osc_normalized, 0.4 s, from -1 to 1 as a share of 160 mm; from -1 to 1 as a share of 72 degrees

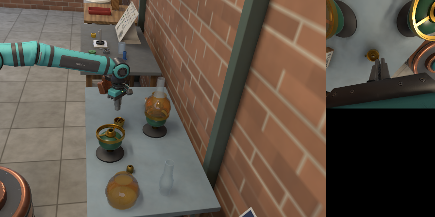R 740 180 151, 0 0 -100, -66 -75 0, 4. Camera 639 -1145 1001, 21 82 -53, 98 -17 12

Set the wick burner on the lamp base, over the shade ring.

[0.002, 0.007, -0.012, -0.001, 0.002, 0.003, 1.00]
